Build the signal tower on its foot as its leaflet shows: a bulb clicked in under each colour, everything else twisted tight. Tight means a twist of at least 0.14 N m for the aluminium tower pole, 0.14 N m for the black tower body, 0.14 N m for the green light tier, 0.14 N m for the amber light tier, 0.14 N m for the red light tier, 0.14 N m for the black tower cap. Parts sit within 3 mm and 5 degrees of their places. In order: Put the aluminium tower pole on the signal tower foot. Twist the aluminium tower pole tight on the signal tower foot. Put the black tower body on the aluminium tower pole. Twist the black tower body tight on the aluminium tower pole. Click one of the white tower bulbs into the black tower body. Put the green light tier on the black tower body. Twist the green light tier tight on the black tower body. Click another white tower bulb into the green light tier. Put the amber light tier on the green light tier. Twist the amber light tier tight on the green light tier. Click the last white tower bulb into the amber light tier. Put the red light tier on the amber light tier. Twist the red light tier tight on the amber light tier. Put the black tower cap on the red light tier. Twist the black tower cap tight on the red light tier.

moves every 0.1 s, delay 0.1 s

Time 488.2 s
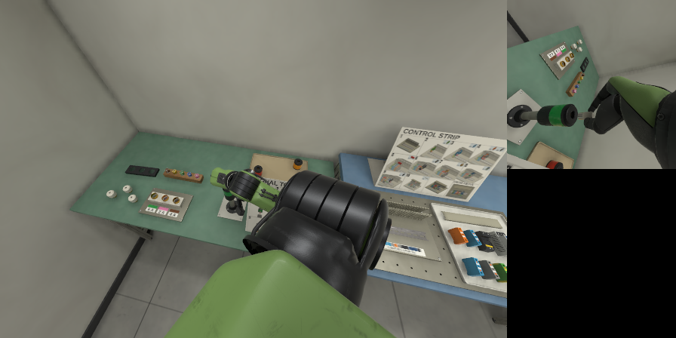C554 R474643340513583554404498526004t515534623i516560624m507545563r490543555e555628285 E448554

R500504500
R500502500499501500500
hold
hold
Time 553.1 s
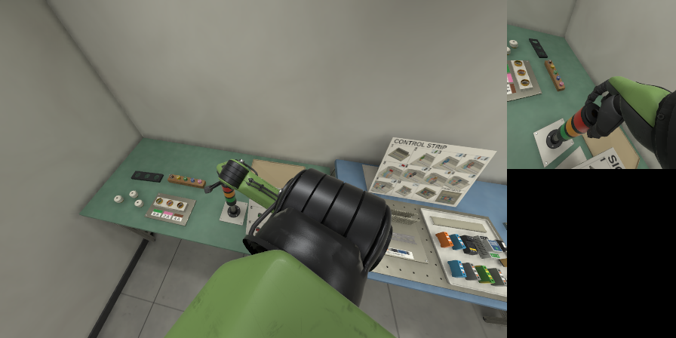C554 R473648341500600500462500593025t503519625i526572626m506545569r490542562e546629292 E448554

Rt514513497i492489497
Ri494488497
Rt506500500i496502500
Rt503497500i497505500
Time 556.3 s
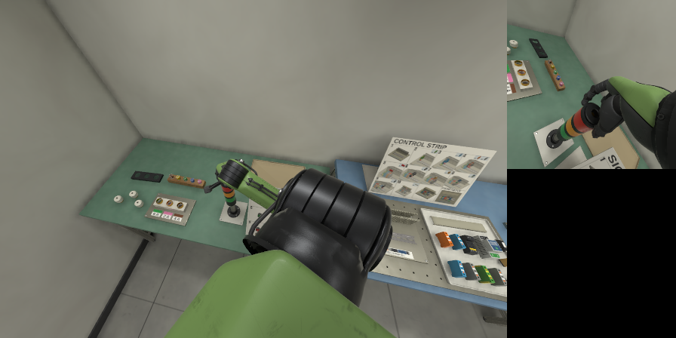C554 R473648341500600500462500593017t493524624i536567625m506545569r490542562e545630292 E448554

Rt511510501i493490498
Rt512509501i493491498
Rt513508500i491492497
Rt515508499i490493497
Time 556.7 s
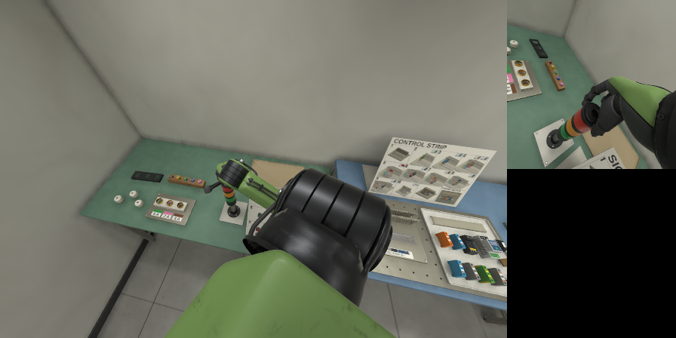C554 R473648341500600500462500593017t495524624i534567626m506545569r490542562e545630292 E448554

Rt517508499i489493497
R501500501t519508499i489493497
Rt517510499i489492498
Rt517511499i490492498
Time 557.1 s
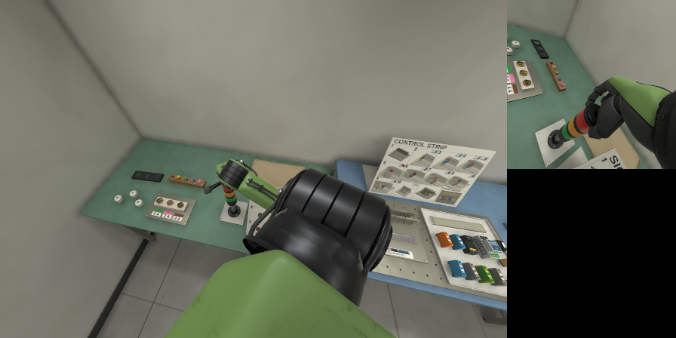C554 R473648340500600500461500592023t501519623i524570625m506545569r490542562e546630292 E448554

Rt517512499i492491498
Rt507508499i495496499
Rt503499500i495504500
Rt502493500i495510500
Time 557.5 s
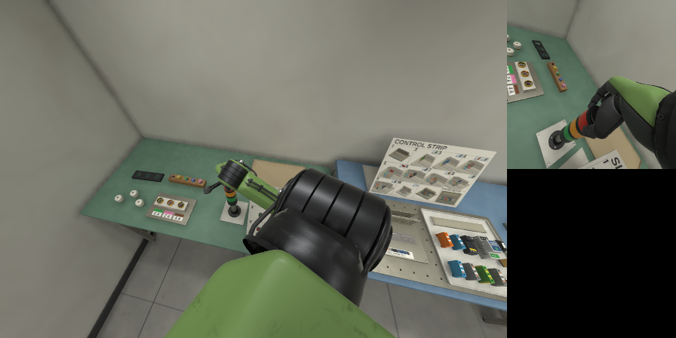C554 R473648340500600500461500592024t512519624i519570625m506545569r490542562e546630292 E448554

hold
hold
hold
R498499499
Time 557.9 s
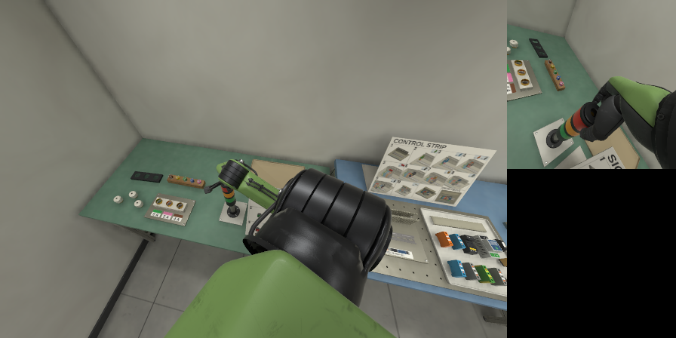C554 R473648340500600500462500592035t514512624i514579625m506545569r490542562e545630292 E448554

hold
Rt501500500i501501500m500499503r500499501
Rt501501500m500499505r500498504
hold
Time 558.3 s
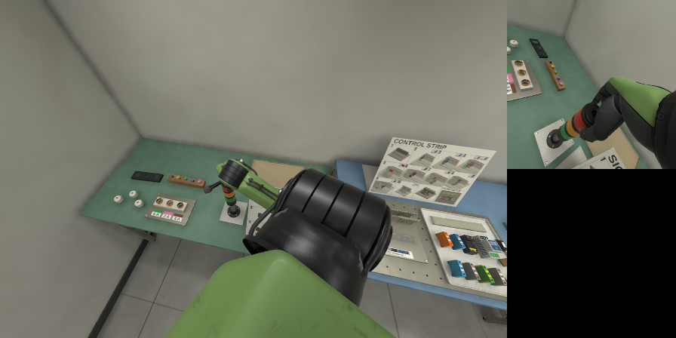C554 R473648340500600500462500593034t515512624i515580625m506544572r490541563e545630292 E448554

R499496500502498500500t500496500i500505500
R499486499504495499500i500505500
R500480498506492499500
R502480499507491499500
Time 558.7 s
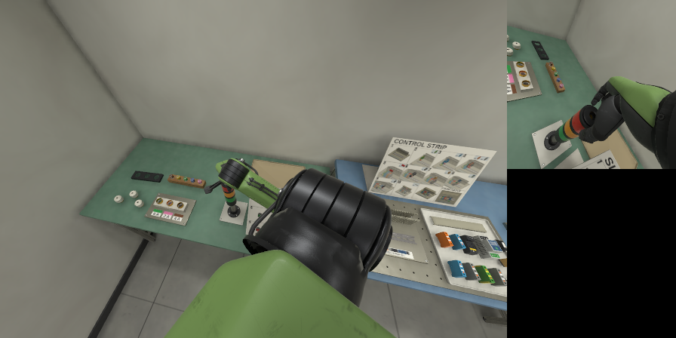C554 R473643341501600505456496590040t515509624i515585625m506544574r490540566e546629293 E448554

R506486500508491499500
R511492503509491498500
R516498507510491498500
R518504512511490498500
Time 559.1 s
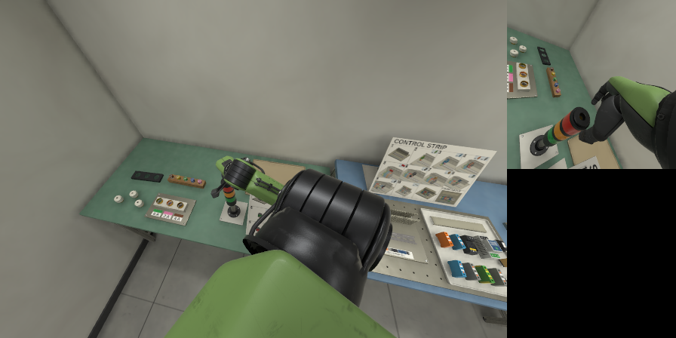C554 R477639342502598518445486582041t515509624i515585625m506544574r490540566e556624296 E448554

R518509519511488498500
R516515527511486497500
R514520534510484497500
R514523538508484497500
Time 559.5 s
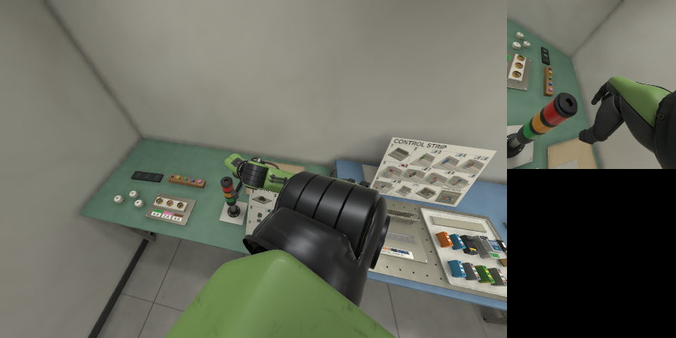C554 R484645353501594534429477567041t515509624i515585625m506544574r490540566e574607307 E448554

R516524540507484497500
R520524540505485497500
R525524539503485497500
R531524537502486497500
